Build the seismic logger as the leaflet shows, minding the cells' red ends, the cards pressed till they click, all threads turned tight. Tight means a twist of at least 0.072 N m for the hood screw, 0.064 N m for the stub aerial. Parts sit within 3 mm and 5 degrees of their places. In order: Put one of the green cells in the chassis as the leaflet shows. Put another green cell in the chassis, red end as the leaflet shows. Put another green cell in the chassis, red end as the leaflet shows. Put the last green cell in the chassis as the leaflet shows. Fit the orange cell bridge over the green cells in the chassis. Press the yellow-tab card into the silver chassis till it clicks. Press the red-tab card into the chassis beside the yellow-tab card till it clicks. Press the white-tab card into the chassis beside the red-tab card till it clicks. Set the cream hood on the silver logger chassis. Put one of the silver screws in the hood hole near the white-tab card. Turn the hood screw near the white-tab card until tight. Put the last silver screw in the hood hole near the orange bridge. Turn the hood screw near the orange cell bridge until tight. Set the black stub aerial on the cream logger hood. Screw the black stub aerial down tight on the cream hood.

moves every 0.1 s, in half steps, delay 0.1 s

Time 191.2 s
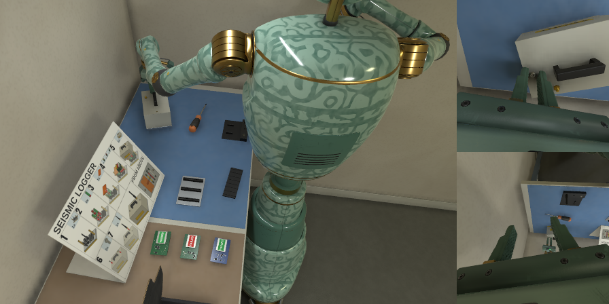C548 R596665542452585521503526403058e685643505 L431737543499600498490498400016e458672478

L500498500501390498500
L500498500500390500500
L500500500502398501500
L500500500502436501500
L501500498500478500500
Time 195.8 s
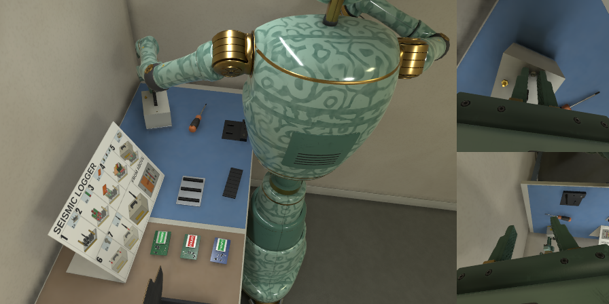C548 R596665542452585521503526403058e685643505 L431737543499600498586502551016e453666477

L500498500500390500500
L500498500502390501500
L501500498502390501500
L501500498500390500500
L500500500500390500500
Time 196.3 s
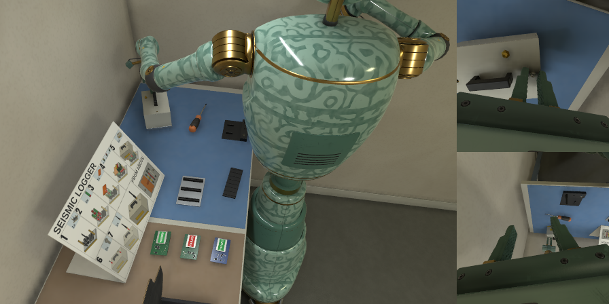C548 R596665542452585521503526403058e685643505 L431737543499600499499501600016e454667476

L500498500502390501500
L500498500502390501500
L501500498501390498500e511510504
L501500498501390498500
L501500498500390500500
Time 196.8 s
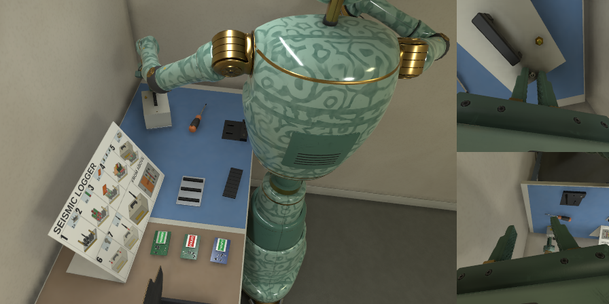C548 R596665542452585521503526403058e685643504 L431737543499600499413500550016e455669477

L500498500500390500500
L500498500500392500500
L500500500502390501500
L500500500502390501500
L500498500500390500500
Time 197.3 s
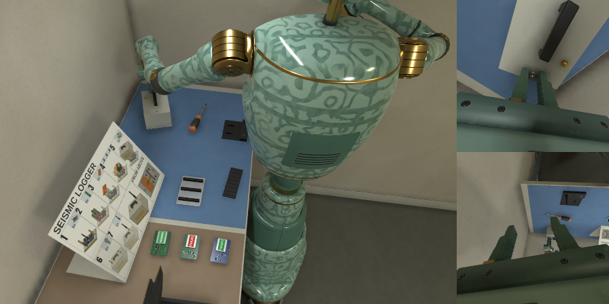C548 R596665542452585521503526403058e685643504 L431737543499600498414498450016e457671477

L500498500500390500500
L501500498502390501500
L501500498502390501500
L498498499502390501500
L500498500502390501500
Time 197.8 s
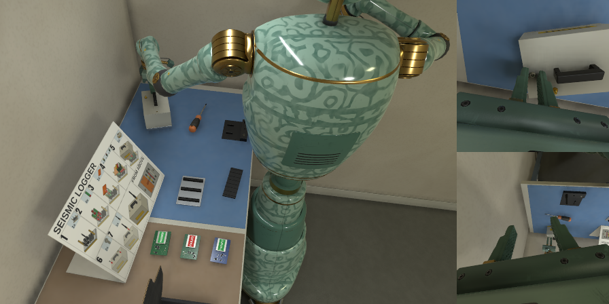C548 R596665542452585521503526403058e685643504 L431737543499600498500498400016e459673478

L500500500501390498500
L500500500500398500500
L501500498500436500500
L500498500502478501500
hold
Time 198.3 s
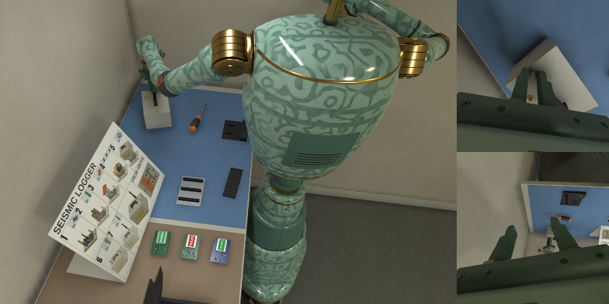C548 R596665542452585521503526403058e685643504 L431737543499600498578499438016e462675479

hold
L501500498500502500484
hold
L501500498500500500500
hold
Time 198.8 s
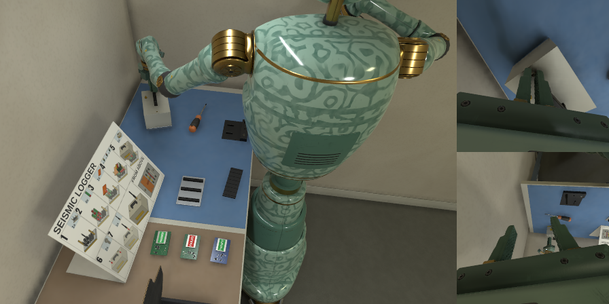C548 R596665542452585521503526403058e685643504 L431737543499600498579500438008e462675479

L501500498500508500500
L501500498500546500500
L501500498498588499500
L501500498497606501500
L501500498497610501500
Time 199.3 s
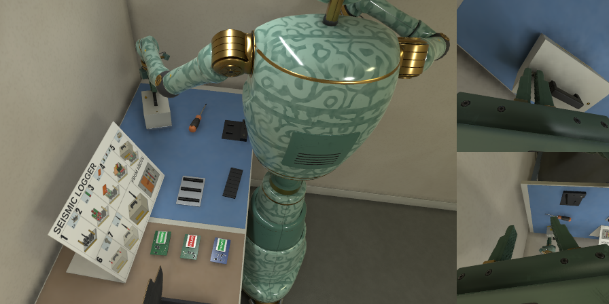C548 R596665542452585521503526403058e685643504 L431737543499600498544499410008e461674478

L501500498498610499500
L501500498498610499500
L501500498498610499500
L501500498498610499500
L501500498498610499500
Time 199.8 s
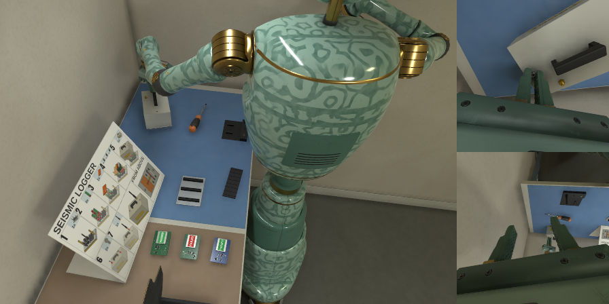C548 R596665542452585521503526403058e685643504 L431737543499600499445498416008e458672478

L501500498497610501500
L501500498497610501500
L501500498498610499500
L501500498498610499500
L501500498500610500500
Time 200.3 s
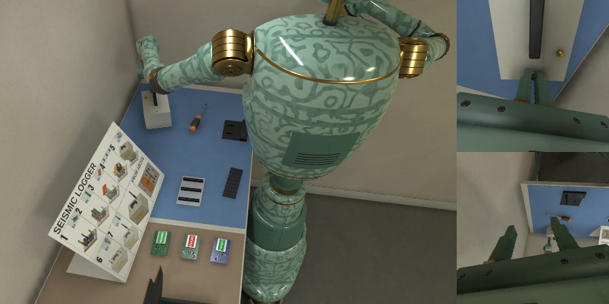C548 R596665542452585521503526403058e685643504 L431737543499600498400499506008e456670477

L501500498500610500500
L501500498497612501500
L501500498497610501500
L501500498498610499500
L501500498500610500500
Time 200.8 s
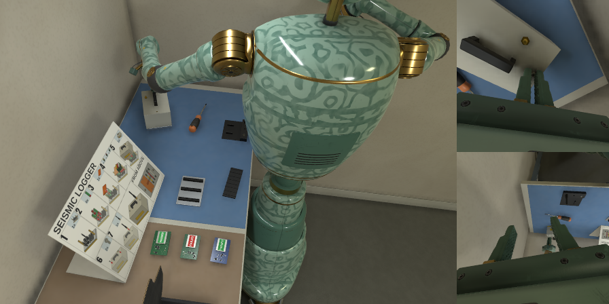C548 R596665542452585521503526403058e685643504 L431737543499600498455501589008e455668477

L501500498500610500500
L501500498498610499500
L501500498498610499500
L501500498498610499500
L501500498500612500500
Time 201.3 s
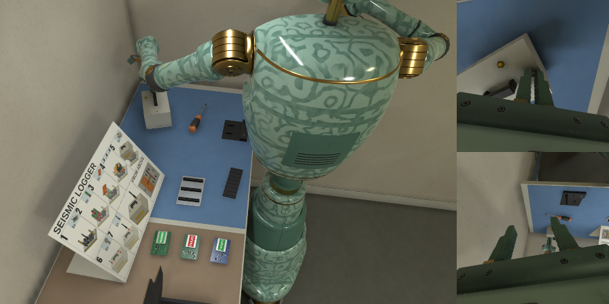C548 R596665542452585521503526403058e685643504 L431737543499600498555502584008e454667477

L501500498500610500500
L501500498500602500510
L501500498498564499509
L501500498498522499500
hold
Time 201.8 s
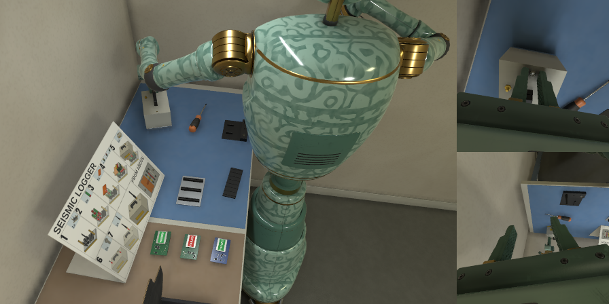C548 R596665542452585521503526403058e685643504 L431737543499600498598501518017e453666476

L500498500500492500500
L500498500502452501500
L500500500502412501500
L498500499500394500500
L500498500500390500500
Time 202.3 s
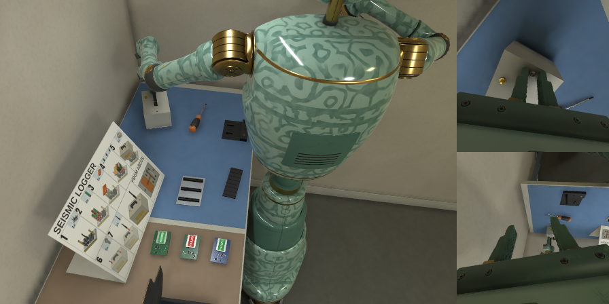C548 R596665542452585521503526403058e685643504 L431737543499600498581502559017e453666476

L500498500502390501500
L501500498502390501500
L501500498500390500500
L500498500500390500500
L500498500500390500500
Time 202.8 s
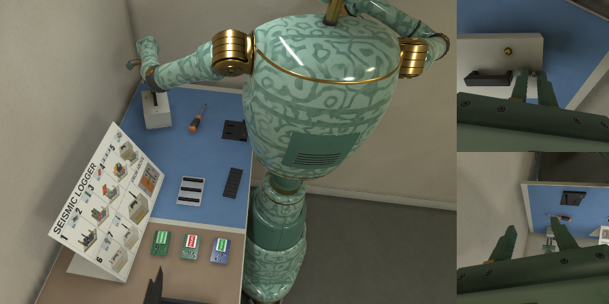C548 R596665542452585521503526403058e685643504 L431737543499600498490502599017e454667476

L500500500500390500500
L500500500502390501500
L500498500502390501500
L501498498500390500500
L501500498500390500500
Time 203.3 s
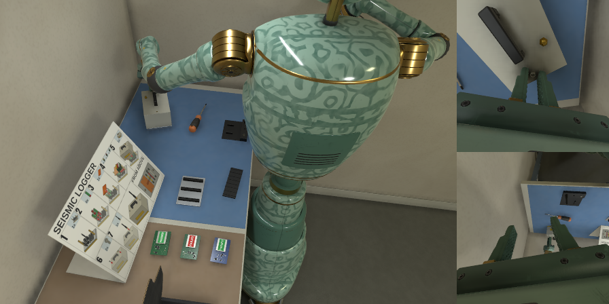C548 R596665542452585521503526403058e685643504 L431737543499600498409500541017e455669477

L500500500502390501500
L500500500502390501500e511512501
L501500498503388499500
L501500498501390498500
L500498500500390500500
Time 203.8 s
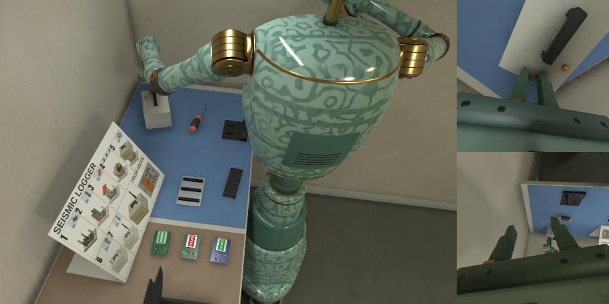C548 R596665542452585521503526403058e685643504 L431737543499600498419498441017e457671477

L500498500502390501500
L500498500502390501500
L500500500500390500500
L500500500500390500500
L500498500502390501500
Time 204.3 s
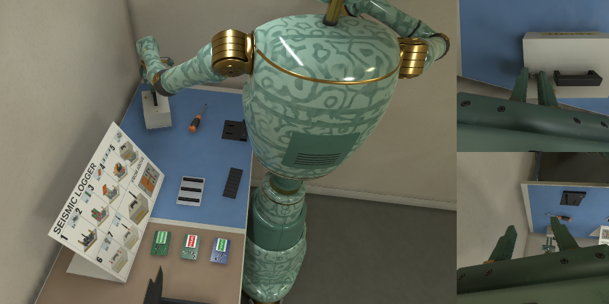C548 R596665542452585521503526403058e685643504 L431737543499600498511498401017e459673478

L501498498502392501500
L499500497502398501500
L500500500500436500500
L500500500500478500500
hold
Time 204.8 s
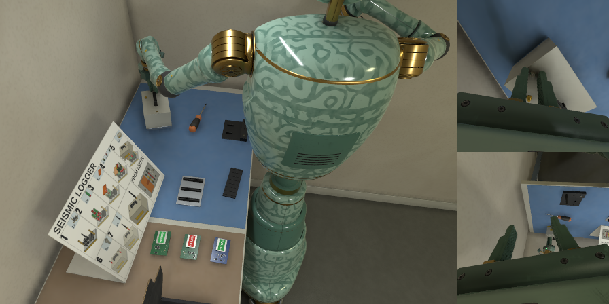C548 R596665542452585521503526403058e685643504 L431737543499600498579499439017e462675479

hold
L501498498500500500483
hold
L500500500
hold
L498500499500508500500
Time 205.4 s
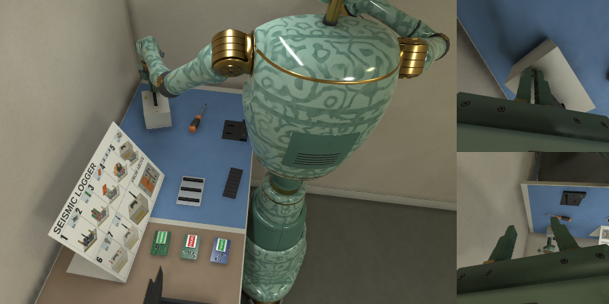C548 R596665542452585521503526403058e685643504 L431737543499600498579500439008e462675479

L500500500500548500500
L500500500500588500500
L500500500500606500500
L500500500498610499500
L500500500497610501500
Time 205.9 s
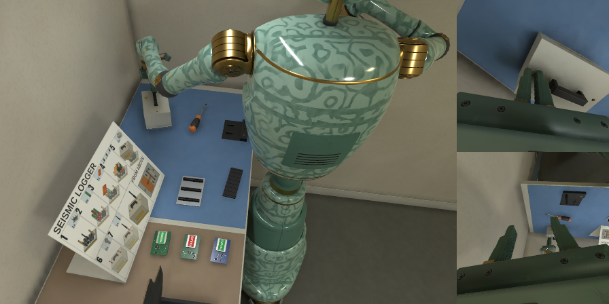C548 R596665542452585521503526403058e685643504 L431737543499600499536499407008e460674478

L501500498499610502500
L501500498500610500500
L501500498498610499500
L501500498497612501500
L501500498497610501500
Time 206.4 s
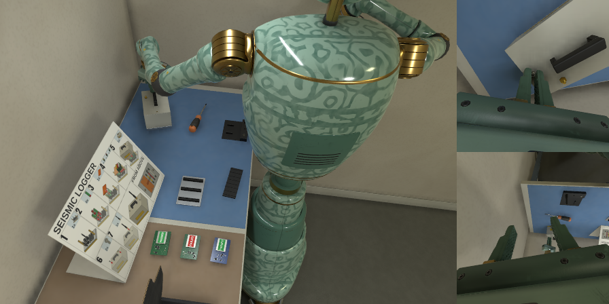C548 R596665542452585521503526403058e685643504 L431737543499600499437498422008e458672477

L499500497498610499500
L499500497498610499500
L499500497497610501500
L499500497497610501500
L499500497497612501500
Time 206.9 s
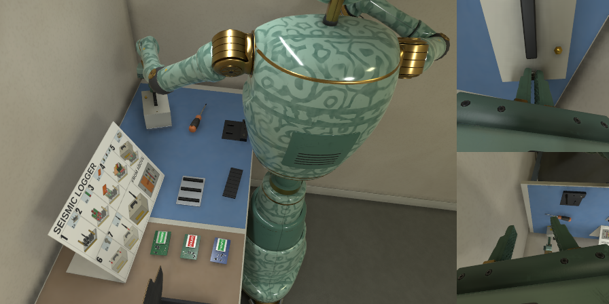C548 R596665542452585521503526403058e685643504 L431737543499600498401499516008e456670477

L499500497500610500500
L499500497500610500500
L499500497499610502500
L499500497497610501500
L498498499497610501500
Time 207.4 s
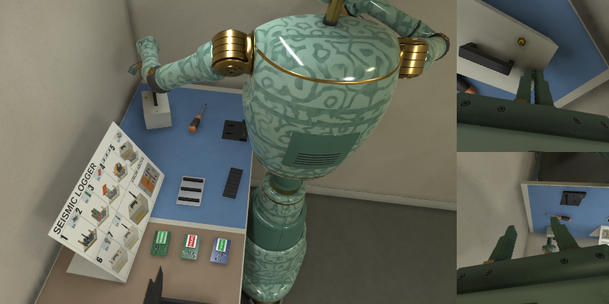C548 R596665542452585521503526403058e685643504 L431737543499600499464501593008e454668477

L498498499498610499500
L498498499500610500500
L498498499500610500500
L498498499500610500500
L498498499500610500500
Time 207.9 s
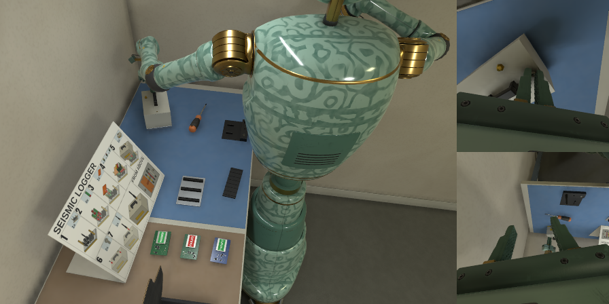C548 R596665542452585521503526403058e685643504 L431737543499600498563502578008e453667477

L498498499499604502510
L498498499499564502509
L500500500500522500500
hold
L501500498500492500500
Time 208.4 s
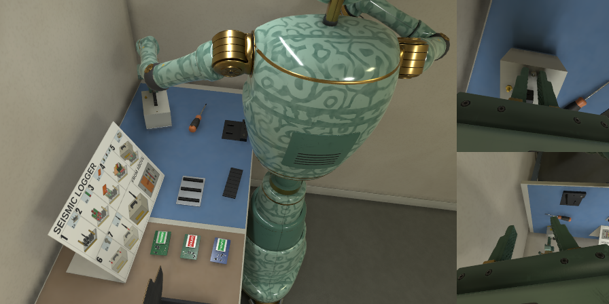C548 R596665542452585521503526403058e685643504 L431737543499600498598502518017e453666477

L501498498500458500500
L500498500500422500500
L500500500502406501500
L500500500502404501500
L501500498502402501500
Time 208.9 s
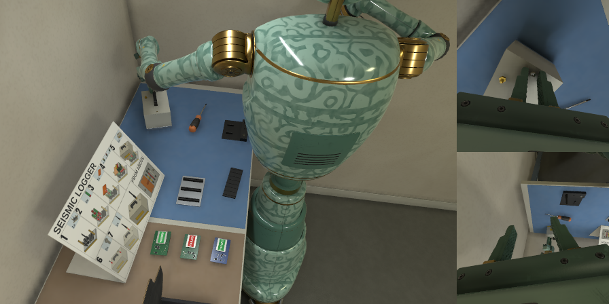C548 R596665542452585521503526403058e685643504 L431737543499600498578502562017e453667477

L501498498500402500500
L500498500501404498500
L500498500502404501500
L501500498500404500500
L500500500500404500500
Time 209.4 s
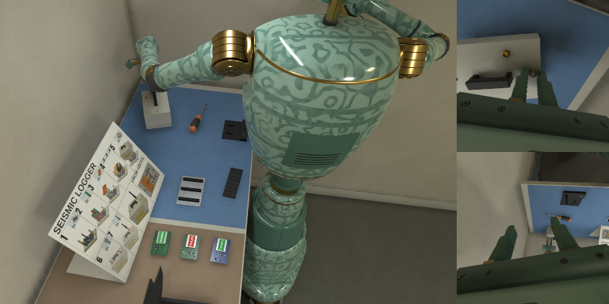C548 R596665542452585521503526403058e685643504 L431737543499600498497502600017e454667477

L500500500502402501500
L500498500502402501500
L501498498500402500500
L501500498500402500500
L500500500502404501500
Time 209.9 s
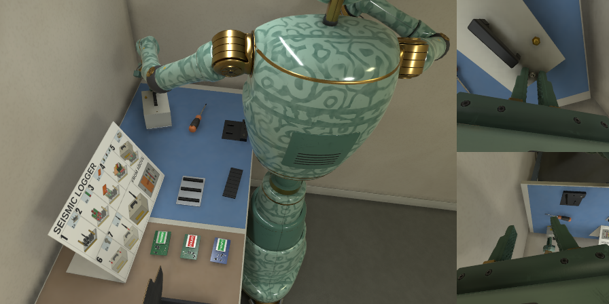C548 R596665542452585521503526403058e685643504 L431737543499600498419500558017e455668477

L500500500502410501500
L500498500501444498500
hold
L501500498500498500500
hold
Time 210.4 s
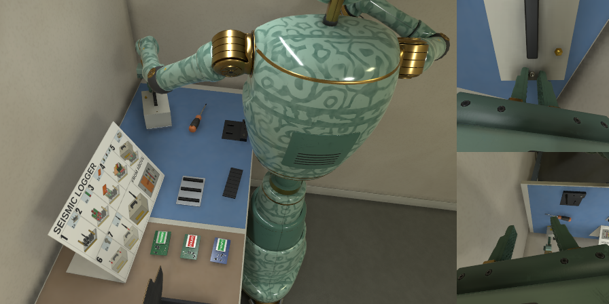C548 R596665542452585521503526403058e685643504 L431737543499600498400499500017e455669477

hold
L500498500500500500484
hold
L500500500
hold
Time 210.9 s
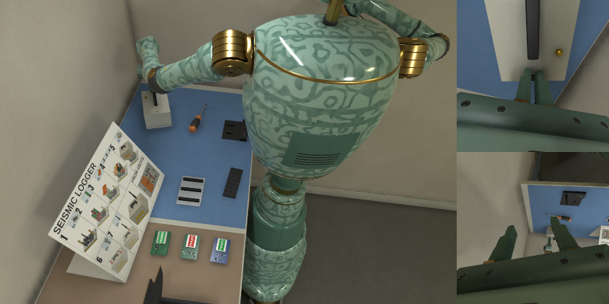C548 R596665542452585521503526403058e685643504 L431737543499600498400499500008e455669477

L500500500500508500500
L500500500500540500500
L500500500500576500500
L500500500500594500500
L500500500500596500500
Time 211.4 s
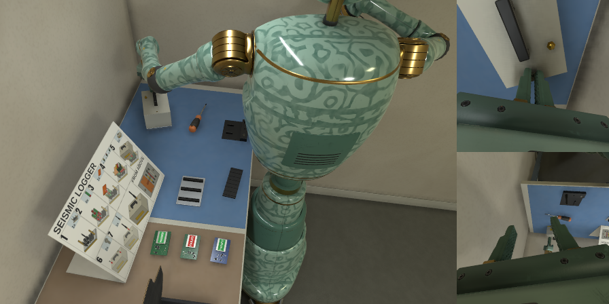C548 R596665542452585521503526403058e685643504 L431737543499600498408500538008e455669477

L500500500498596499500
L501500498497596501500
L501500498499596502500
L501500498500596500500
L501500498500596500500
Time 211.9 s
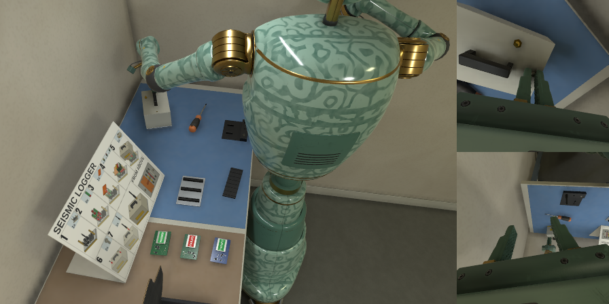C548 R596665542452585521503526403058e685643504 L431737543499600498474501596008e454668477

L501500498498590499500
L499500497498556499500
L498500499500520500500
hold
hold
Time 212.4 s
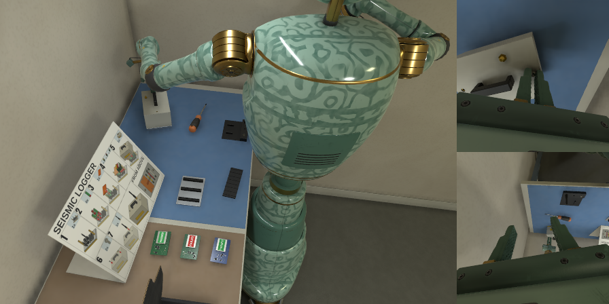C548 R596665542452585521503526403058e685643504 L431737543499600498526502597007e453667477

L498500499500538500500
L498500499500570500500
L501500498500550500500
L501500498499518502500
hold
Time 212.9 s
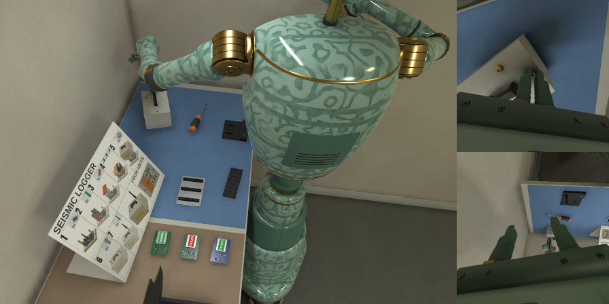C548 R596665542452585521503526403058e685643504 L431737543499600499556502583008e453667476

hold
L501500498498524499500
L501500498498544499500
L501500498500532500500
hold
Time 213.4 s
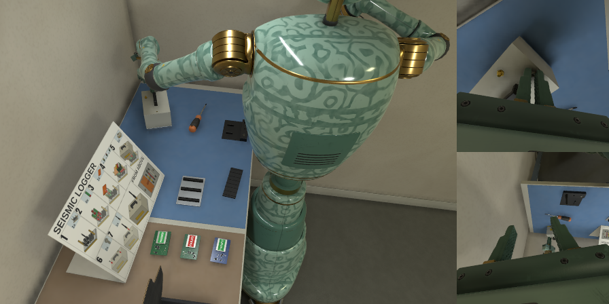C548 R596665542452585521503526403058e685643504 L431737543499600498572502570008e453666477

hold
L500500500500522500500
L500500500498542499500
L500500500500532500500
hold
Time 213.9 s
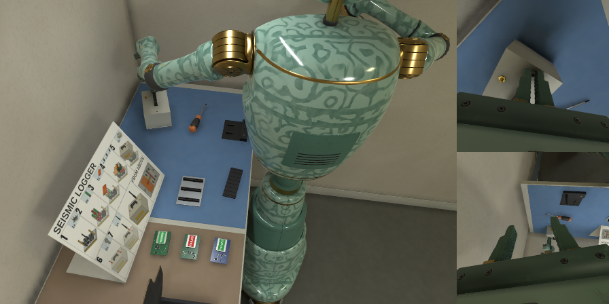C548 R596665542452585521503526403058e685643504 L431737543499600498584502554008e453666477

L501500498500502500500
hold
L501500498500504500500
L501500498500524500500
L501500498498540499500
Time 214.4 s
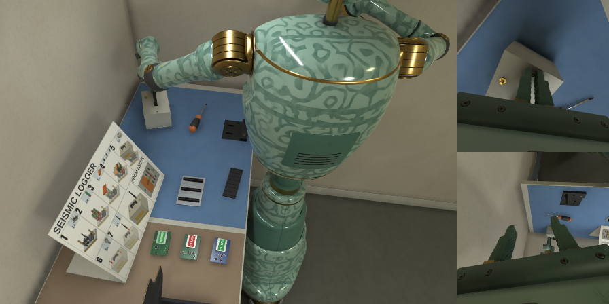C548 R596665542452585521503526403058e685643504 L431737543498600498587502549008e453666476

L500500500498530499500
hold
hold
L500500500500524500500
L500500500500542500500
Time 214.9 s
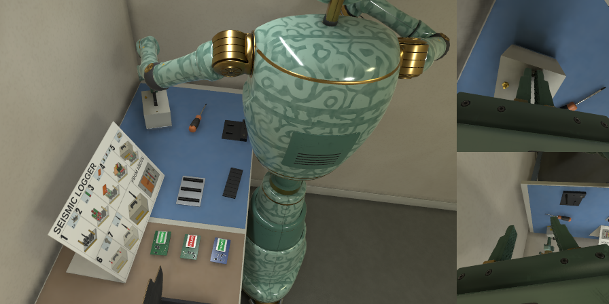C548 R596665542452585521503526403058e685643504 L431737543499600498595502531008e453666477

L500500500500530500500
hold
hold
L501500498501502498512
hold
